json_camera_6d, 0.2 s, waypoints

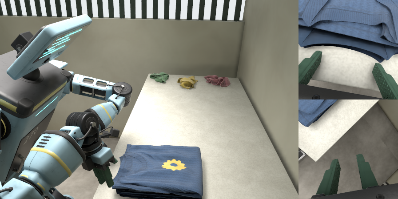R -137 256 807, 26 90 36, 77 4 -64, 30. L -162 292 1091, 62 75 24, -15 41 -90, 90. Base. Camera 1540, 0 -91 -41
{"right": {"position": [-0.137, 0.256, 0.807], "rotation": [0.590, -0.443, 0.675, 0.765, 0.040, -0.643], "gripper": 0.030}, "left": {"position": [-0.162, 0.292, 1.091], "rotation": [0.774, -0.520, -0.361, -0.148, 0.405, -0.902], "gripper": 0.090}, "base": [0.000, 0.000, 0.000]}

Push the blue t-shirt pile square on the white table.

{"right": {"position": [-0.137, 0.256, 0.807], "rotation": [0.590, -0.443, 0.675, 0.765, 0.040, -0.643], "gripper": 0.030}, "left": {"position": [-0.147, 0.293, 1.089], "rotation": [0.773, -0.521, -0.362, -0.149, 0.405, -0.902], "gripper": 0.090}, "base": [0.000, 0.000, 0.000]}
